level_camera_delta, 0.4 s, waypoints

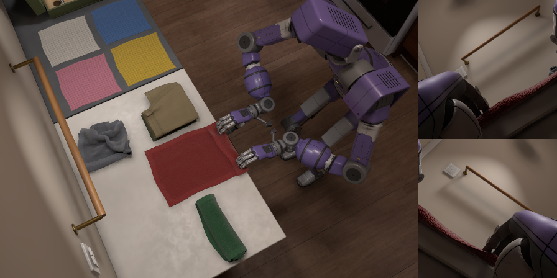R 61 1621 820, -72 57 -41, -50 -82 -26, 43, tips 15 18 124, 21 76 125, 4 76 125, -13 76 122. L 134 1621 678, -75 57 -35, 50 82 26, 43, tips 15 -18 125, 21 -75 125, 4 -76 126, -12 -76 122. Base. Camera 2415, 0 90 44, 100 0 0

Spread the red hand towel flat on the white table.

R507501503498500504498t500500500i499499500m500498500r500500500 L507502504498500505499t500500500i500501500m500501500r500500500
